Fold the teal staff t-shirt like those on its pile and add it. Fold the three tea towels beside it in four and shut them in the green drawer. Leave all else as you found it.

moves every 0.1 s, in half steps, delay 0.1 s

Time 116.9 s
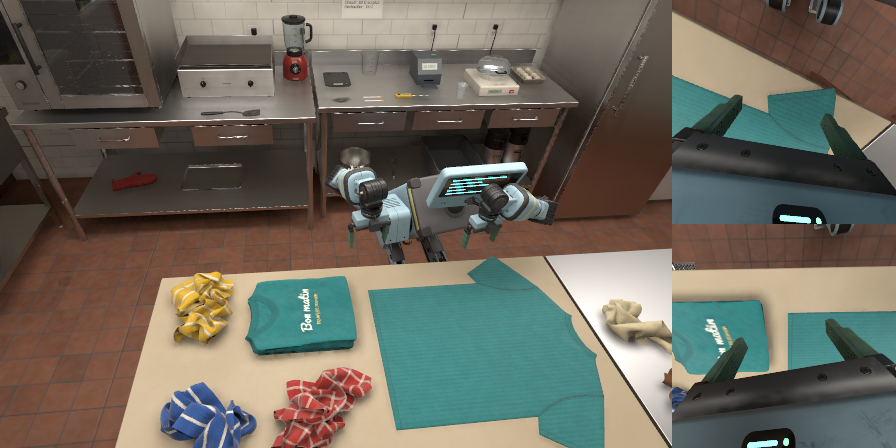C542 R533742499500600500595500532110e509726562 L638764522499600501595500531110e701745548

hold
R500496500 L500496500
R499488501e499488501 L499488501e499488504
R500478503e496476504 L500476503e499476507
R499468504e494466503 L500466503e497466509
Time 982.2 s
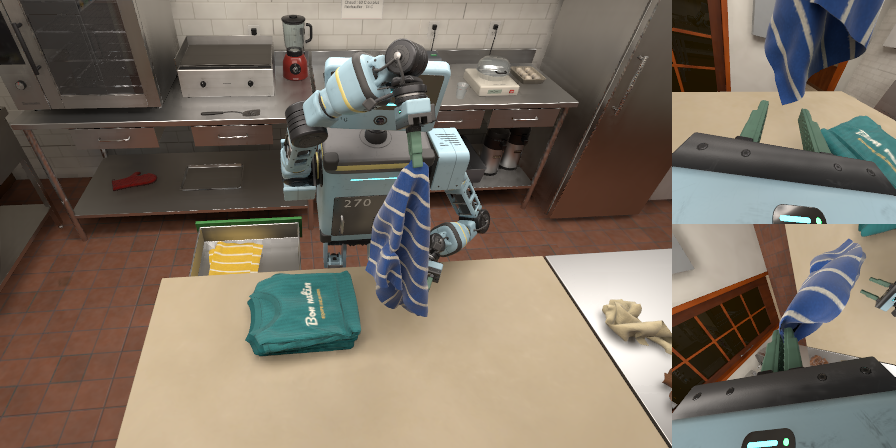C542 R543620430515583446494555583004e483626484 L566750449464506407407502536043e642762552

L473504491497472503500
L479502491496478502500
L487502493497486500500
hold
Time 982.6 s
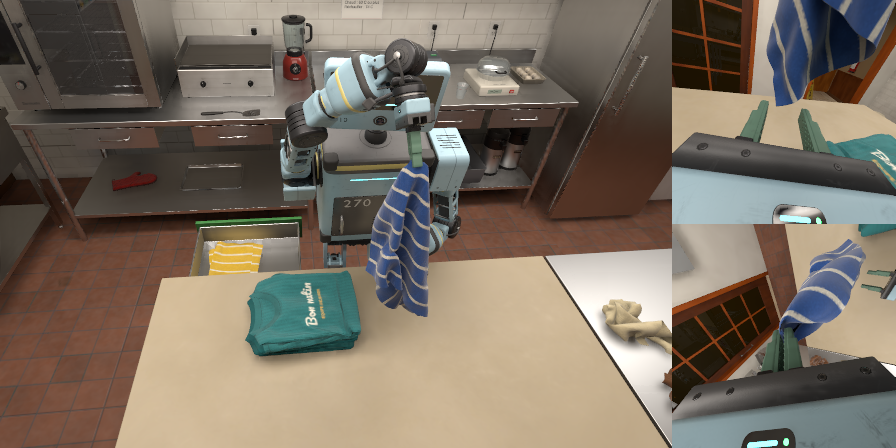C542 R543620430515583446494555583004e483626484 L560751447483504401401501517043e618773558

hold
hold
hold
L499500501498500493500
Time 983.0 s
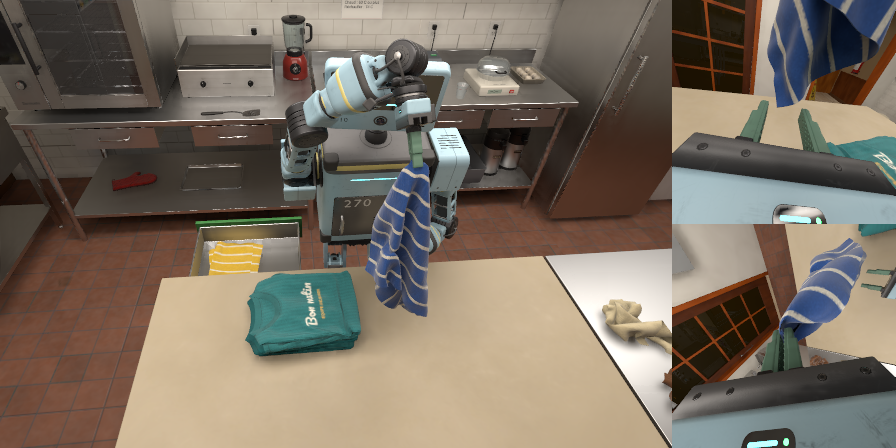C542 R543620430515583446494555583004e483626484 L560751447484504401401501516043e615773558

L500500500498500484500
L500500497497500475500
L498498496495502468500
L498498493495502465500
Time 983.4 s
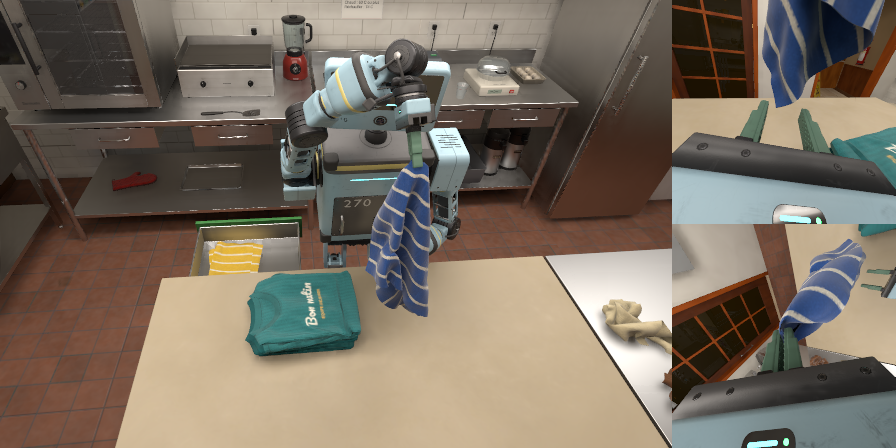C542 R543620430515583446494555583004e483626484 L560751447485504401403516516043e617773556

L497500492495502465500
L497500489495500465500
L497500489495500465500
L497500486495502468500
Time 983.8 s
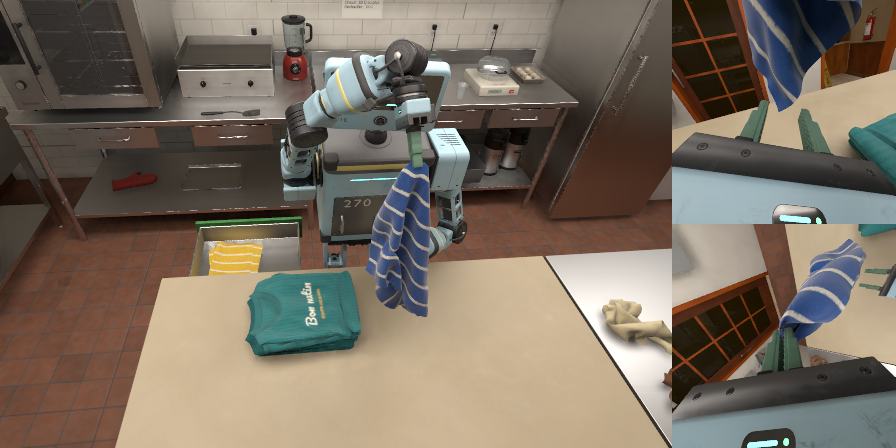C542 R543620430515583446494555583004e483626484 L560751445485504401411542515043e621772550

L495500485495502470500
L495500479498500482500e510494463
L495500473500500494500e512492456
L496500469e505494460
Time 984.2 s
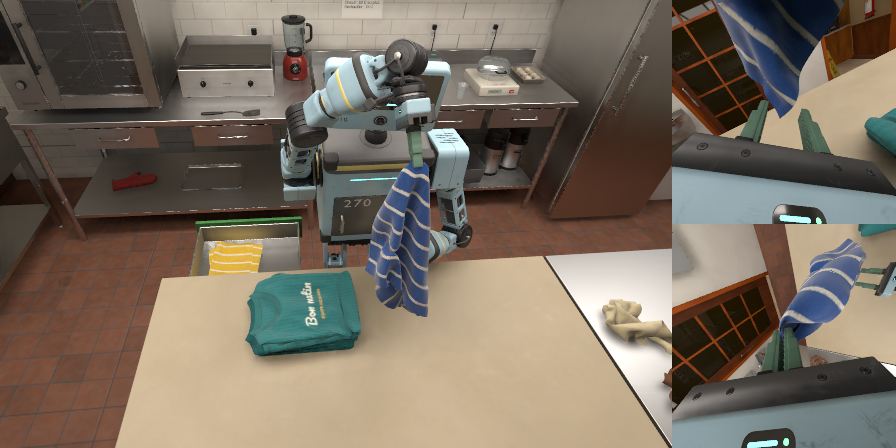C542 R543620430515583446494555583004e483626484 L559751441485504401420558515043e624771542

L495502470
L495500476
L497500483
L500500492
